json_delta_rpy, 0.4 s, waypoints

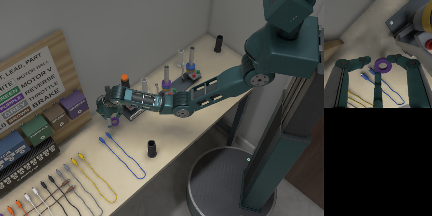R 651 81 53, 0 -2 -100, -98 18 0, 46, tips 0 -28 151, 28 16 152, -28 16 152. Base. Camera 210 829 1338, 15 -55 -82, -97 -24 -1

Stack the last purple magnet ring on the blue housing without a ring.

{"arm": {"position": {"x": -59.5, "y": -1.1, "z": 49.3}, "rotation": {"roll": -6.9, "pitch": -0.9, "yaw": -11.1}, "grip": 0.21, "thumb": {"thumb_x": 0.0, "thumb_y": 0.5, "thumb_z": -0.2}, "index": {"index_x": -6.6, "index_y": -4.0, "index_z": -1.9}, "middle": {"middle_x": 6.5, "middle_y": -3.6, "middle_z": -2.1}}, "base": {"forward": 0.2, "left": 0.0, "turn_left": 0.0}}
